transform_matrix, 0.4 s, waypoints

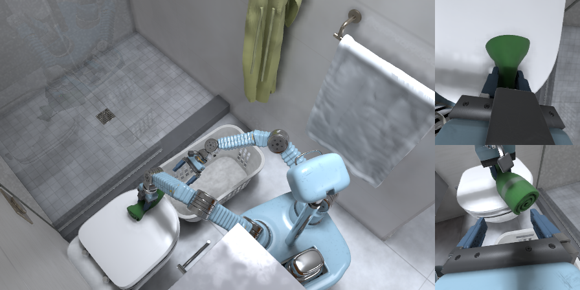R 459 368 577, -18 87 -45, 98 20 0, 94. L 411 589 560, -9 42 -90, 98 22 1, 38. Camera -328 546 2301, 44 -21 -87, -42 -91 0
right matrix: -0.091 0.980 -0.177 0.459 0.442 0.199 0.875 0.368 0.892 0.001 -0.451 0.577; gripper: 0.094
left matrix: -0.201 0.976 -0.090 0.411 0.879 0.220 0.423 0.589 0.433 0.006 -0.902 0.560; gripper: 0.038

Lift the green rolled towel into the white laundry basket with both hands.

right matrix: -0.092 0.980 -0.177 0.458 0.441 0.199 0.875 0.369 0.893 0.002 -0.450 0.580
left matrix: -0.196 0.976 -0.093 0.410 0.884 0.217 0.414 0.587 0.424 -0.001 -0.906 0.556; gripper: 0.033
